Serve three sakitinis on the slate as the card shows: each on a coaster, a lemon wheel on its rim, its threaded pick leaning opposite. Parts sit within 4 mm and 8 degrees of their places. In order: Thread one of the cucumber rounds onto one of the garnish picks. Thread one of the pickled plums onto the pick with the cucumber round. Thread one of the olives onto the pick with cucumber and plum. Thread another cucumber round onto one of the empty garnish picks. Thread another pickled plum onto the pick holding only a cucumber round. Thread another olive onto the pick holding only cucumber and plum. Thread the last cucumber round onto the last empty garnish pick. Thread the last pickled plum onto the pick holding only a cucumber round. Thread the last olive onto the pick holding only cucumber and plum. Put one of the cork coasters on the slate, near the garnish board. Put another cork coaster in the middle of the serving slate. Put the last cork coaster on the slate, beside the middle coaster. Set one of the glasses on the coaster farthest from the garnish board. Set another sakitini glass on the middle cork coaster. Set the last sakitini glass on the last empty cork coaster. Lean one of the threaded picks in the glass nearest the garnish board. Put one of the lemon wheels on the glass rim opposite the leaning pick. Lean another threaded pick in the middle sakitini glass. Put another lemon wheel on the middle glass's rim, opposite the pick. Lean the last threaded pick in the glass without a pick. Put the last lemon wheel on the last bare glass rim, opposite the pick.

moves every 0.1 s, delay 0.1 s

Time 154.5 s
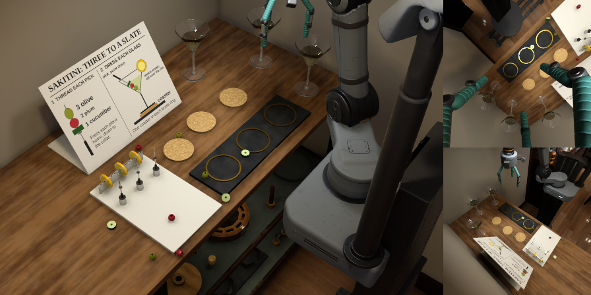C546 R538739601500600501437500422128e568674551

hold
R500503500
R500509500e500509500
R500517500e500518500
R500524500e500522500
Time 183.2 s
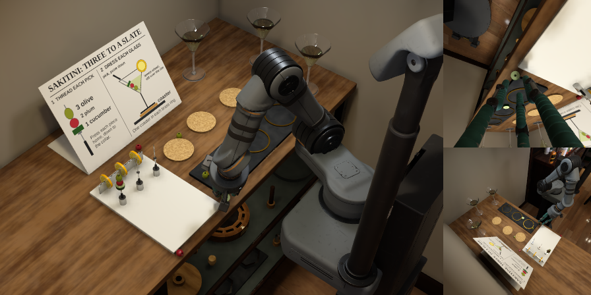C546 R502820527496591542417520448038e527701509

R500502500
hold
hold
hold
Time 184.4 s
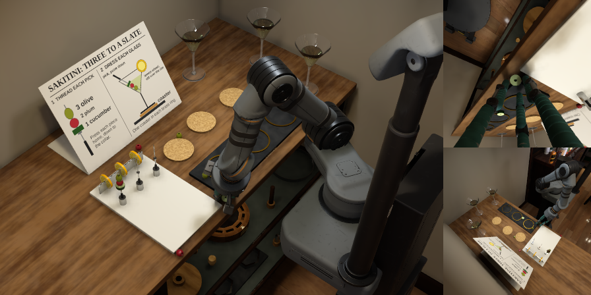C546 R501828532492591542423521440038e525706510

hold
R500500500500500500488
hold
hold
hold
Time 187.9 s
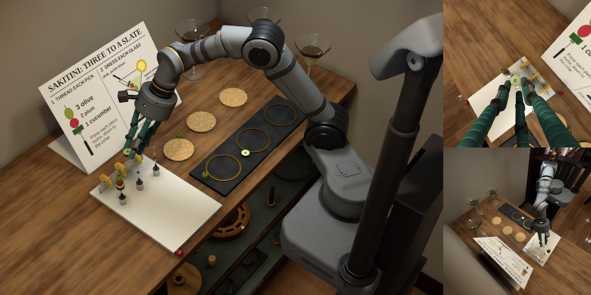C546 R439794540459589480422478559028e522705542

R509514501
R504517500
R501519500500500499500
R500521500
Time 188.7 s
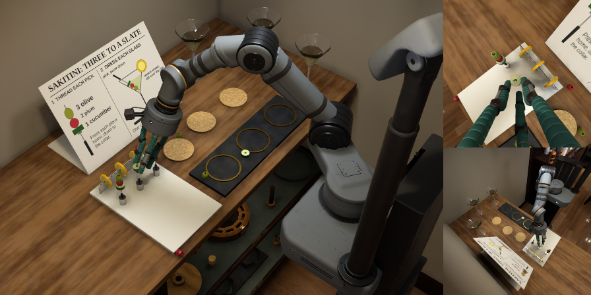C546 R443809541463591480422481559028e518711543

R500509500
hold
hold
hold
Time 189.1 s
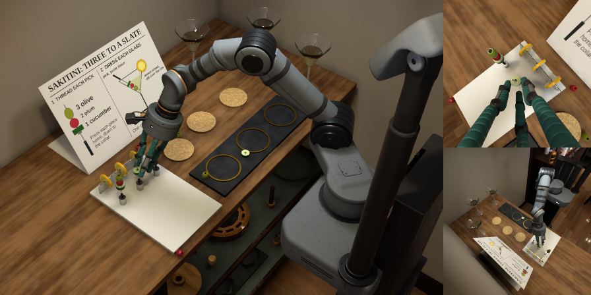C546 R443812541462590480422480559028e518712544

hold
R500500500500500500500
hold
hold
hold
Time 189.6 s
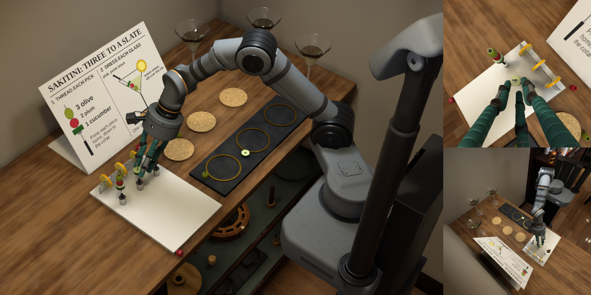C546 R443812541462590480422480559028e518712544

R500501500500500500512
hold
hold
hold
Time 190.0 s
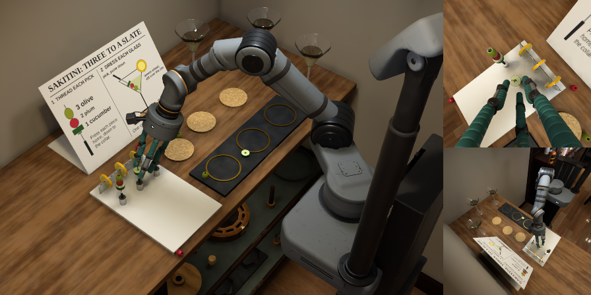C546 R443812541462590480422480559040e518712544

R501495501
R506485503
R511475505500500499500
R514466507501501499500
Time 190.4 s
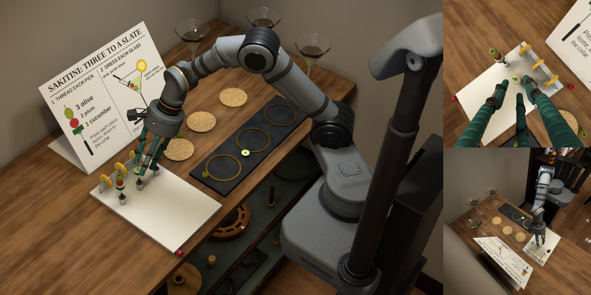C546 R445806542462590480422480559040e522709544

R511459509501503497500
R503455514501508494500
R494460524501512491500
R485477539502514490500
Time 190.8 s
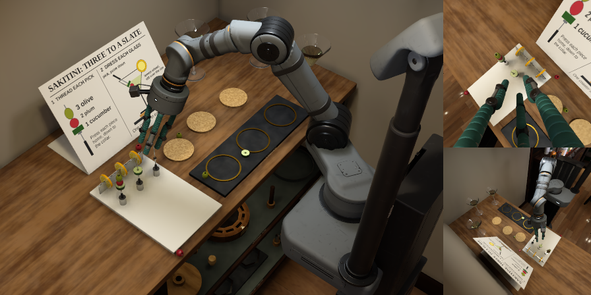C546 R447788548466593485427484567040e525702542

R480497549503515490500
R480516550503515491500
R482531544504515491500
R486544534505515492500
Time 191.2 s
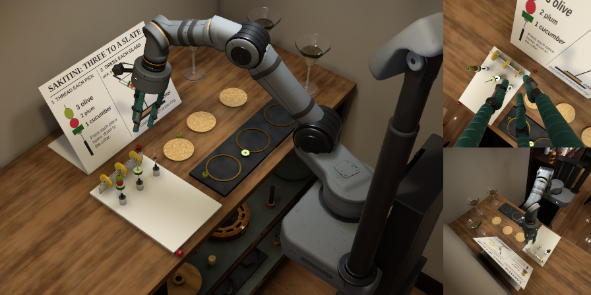C546 R439792569478597494442491581040e509713548

R490551526505515493500
R492554521505514494500
R494551518505512495500
R495540512505510497500
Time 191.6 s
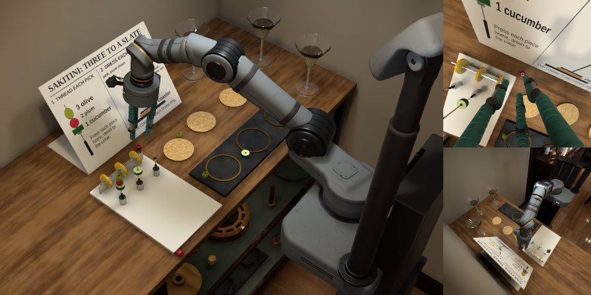C546 R436814578488599503458492591040e496727551

R497526508504507498500
R499514505
R499506502501501500500e500508502
Re501504501
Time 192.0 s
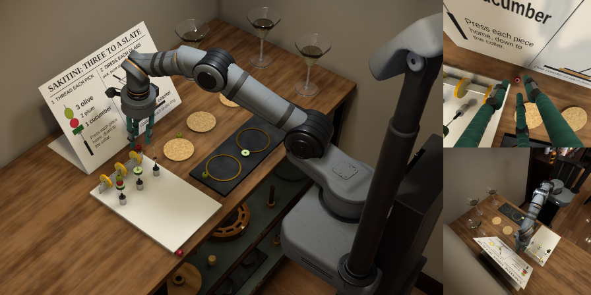C546 R435822580491599507464490593040e494733551

hold
R499500500
hold
hold
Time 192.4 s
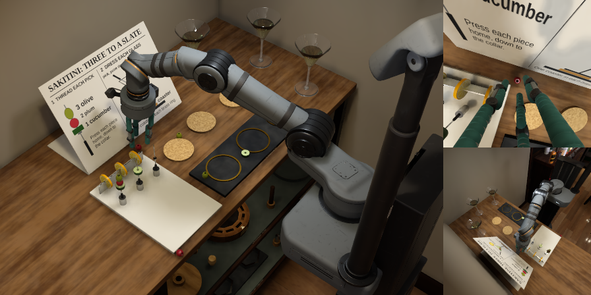C546 R435822580490599508464490593040e494733551

hold
R499510501500500500492
R498519502
R497521502
R498517502
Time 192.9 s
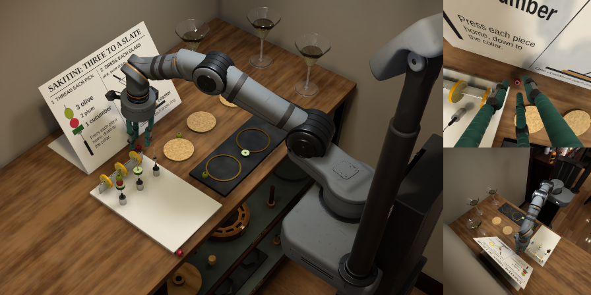C546 R434827581491599507464490593032e492737552

R499510501
hold
hold
R500499500500500500483
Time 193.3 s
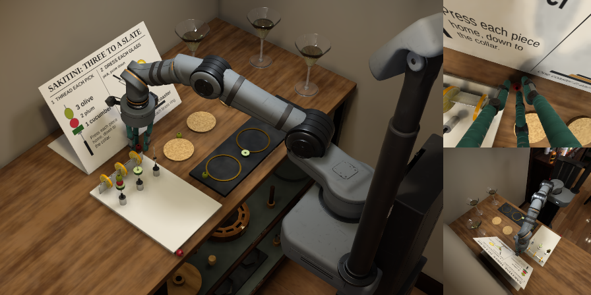C546 R434831581491599508464490593032e491738552

hold
R500500500
hold
hold
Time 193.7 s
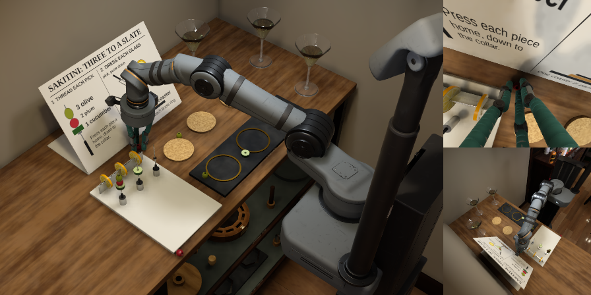C546 R434831581491599508464490593018e491738552

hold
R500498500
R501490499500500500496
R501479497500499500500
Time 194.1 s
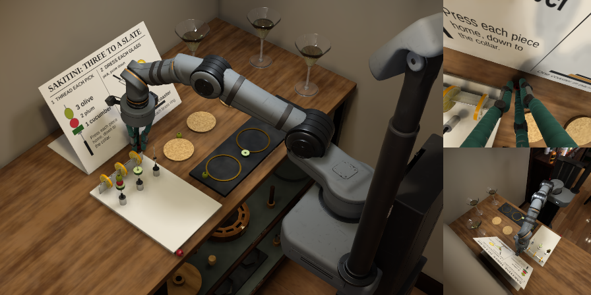C546 R434829581490599508464489593018e492737552

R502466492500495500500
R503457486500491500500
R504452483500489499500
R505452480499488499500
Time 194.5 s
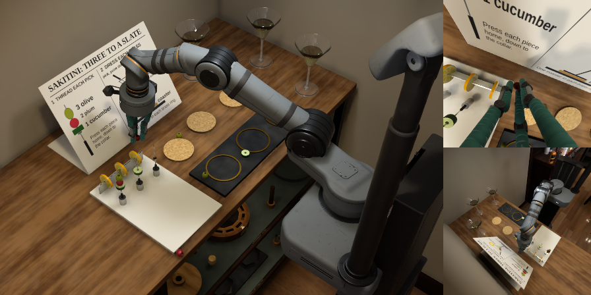C546 R435812576489599507454489588019e496726548

R505455474499487499504
R506460469499487499500
R508468461500486499500
R509476455500486499500
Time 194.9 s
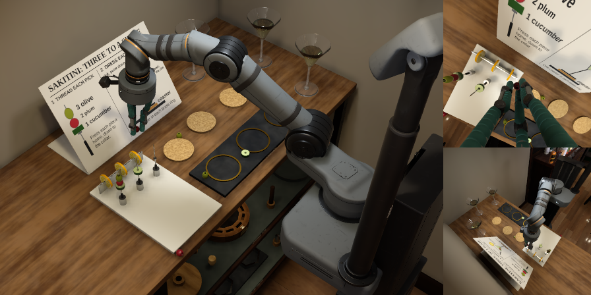C546 R438794563488599504437489577017e502714541

R510486451500487499506
R510494452499488499500
R508499461499490499500
R505500473499494499500
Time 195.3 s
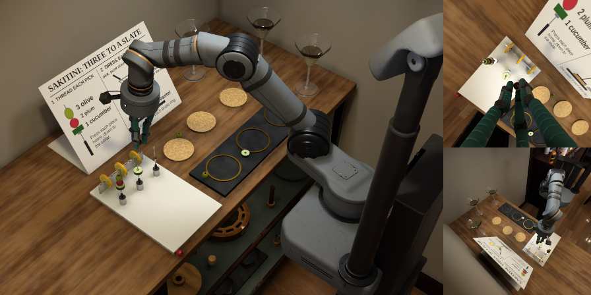C546 R442790543488599503425489565017e507707531

R502500485499497500500
R501500494
R501500499500499500500
hold
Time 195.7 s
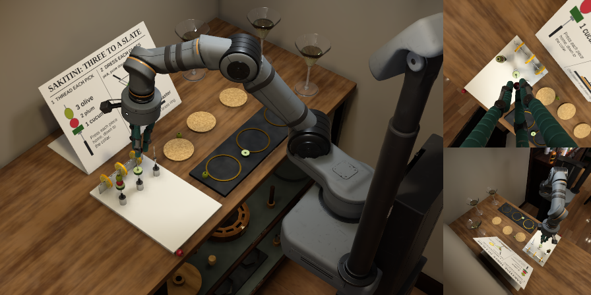C546 R442790539488599502423489563017e508706530

hold
hold
hold
R494507498
R490513497501500500500e491510500
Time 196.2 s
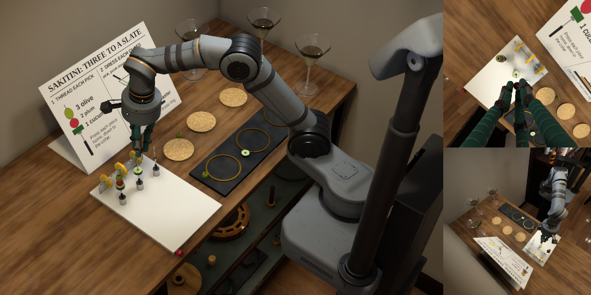C546 R442791539488599502423489562017e507707530

R491516498
R497516499501500501500
R500518500
R501521500
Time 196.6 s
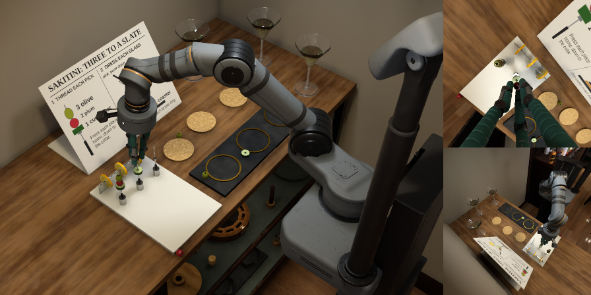C546 R439799538488599503423488562017e505710530

R500521500
R500519500
R500514500
R500509500
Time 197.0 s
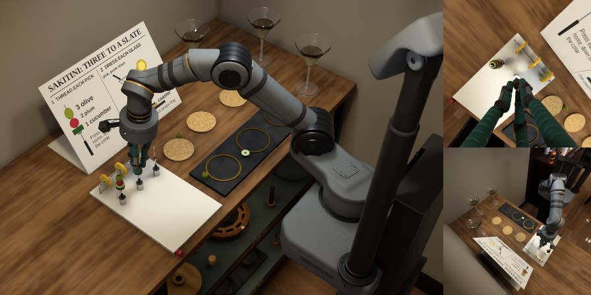C546 R439807538488599503423488562017e503713530

hold
hold
hold
R499501500500500500500
hold
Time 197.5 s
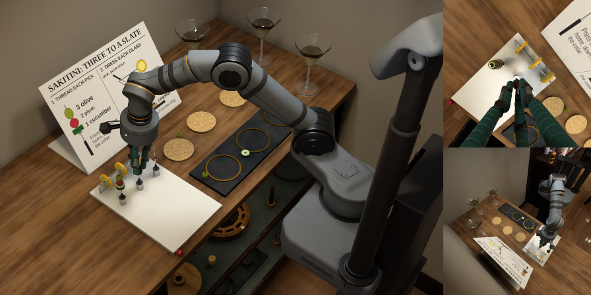C546 R439807538487599503423488562017e503713530

hold
hold
R500500500
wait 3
R499500500500500500516
hold
hold
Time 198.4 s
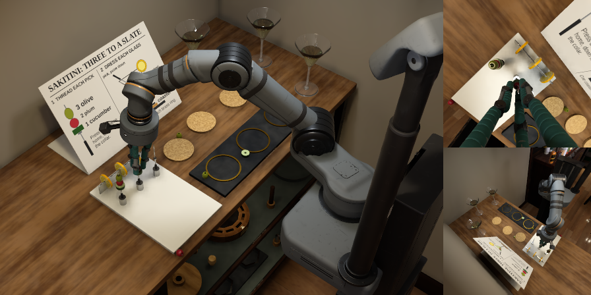C546 R439807538487599503423488562017e503713530

hold
hold
hold
hold
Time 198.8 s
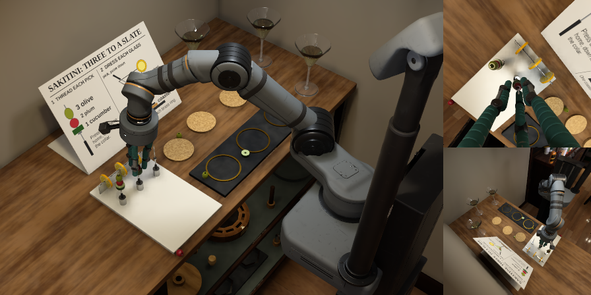C546 R439807538487599503423488562034e503713530

R502494500
R503484500
R504472500
R504462500500500499500
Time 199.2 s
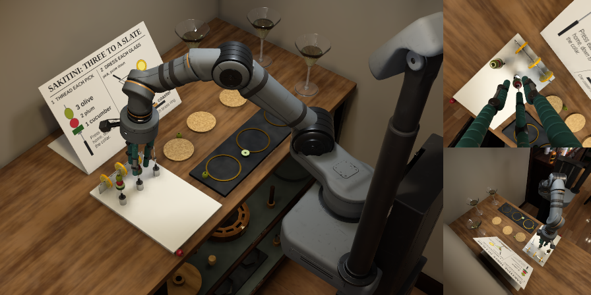C546 R440802538487599503423488562034e506710530

R515464502499500498500
R530473506499500497500
R544485511499500497500
R551494513499500497500
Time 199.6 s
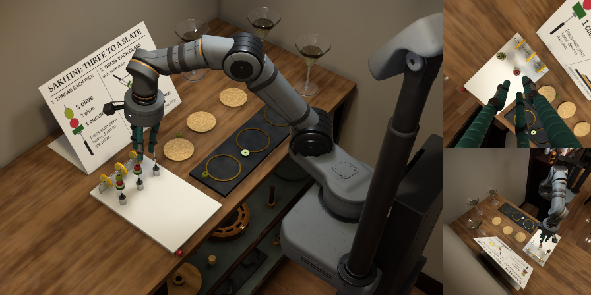C546 R449789540489599502422490562034e516702531

R552506513499500496500
R550517512499500495500
R544528510499500495500
R538536509499500496500
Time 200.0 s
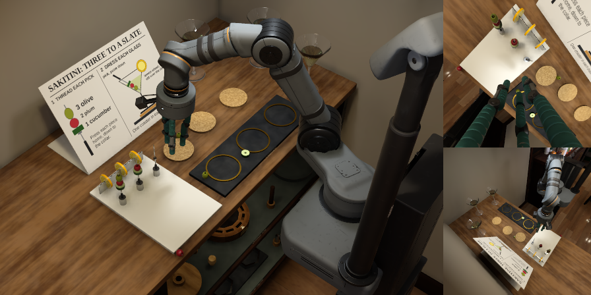C546 R470793545494600501422494563034e529698535

R532543508499500496500
R527546506499500497500
R520541504499500498500
R514530503500500498500
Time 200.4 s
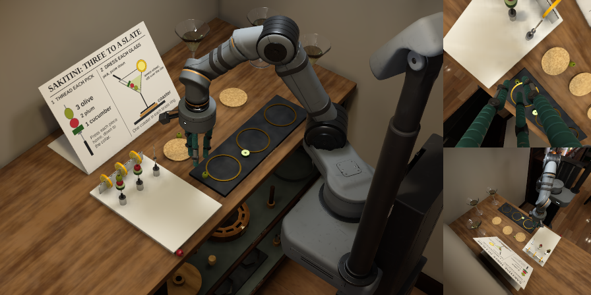C546 R483812548498600500422499562034e528701539

R509518502
R504508501
R501503501
hold
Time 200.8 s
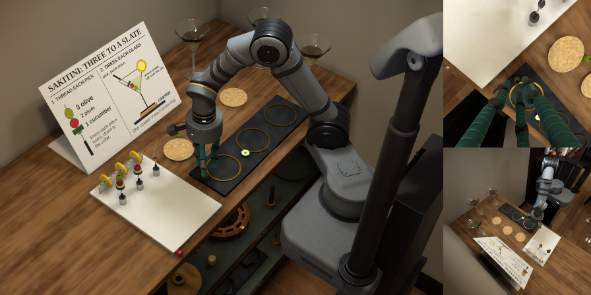C546 R486819549500600500422500562034e526703540

R500500500
hold
hold
R500509500500500500497
R499519500
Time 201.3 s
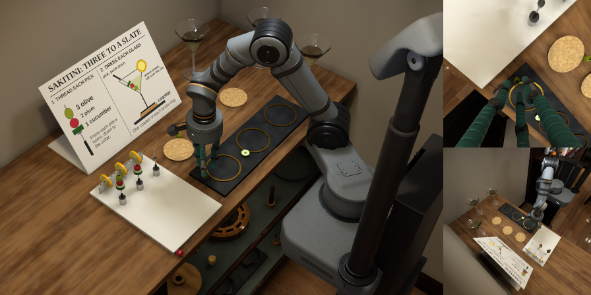C546 R486819549500600500422500562034e525703540

R499521500e491514504
R500517500e494511503
R501509500
hold
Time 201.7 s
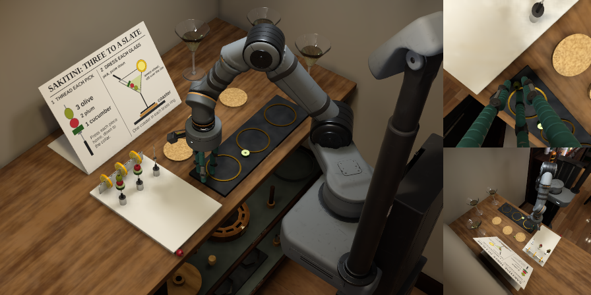C546 R486827549500600500422500562031e522707541

hold
hold
R500500500500500500482
hold
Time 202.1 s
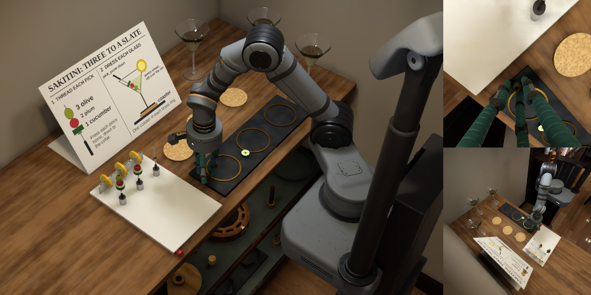C546 R486828549500600500422500562031e522707541

hold
hold
hold
hold
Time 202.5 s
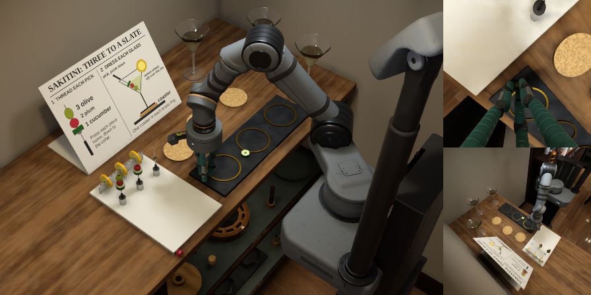C546 R486828549500600500422500562017e522707541

R500498500
R499489500500500500495
R497478500
R490465498
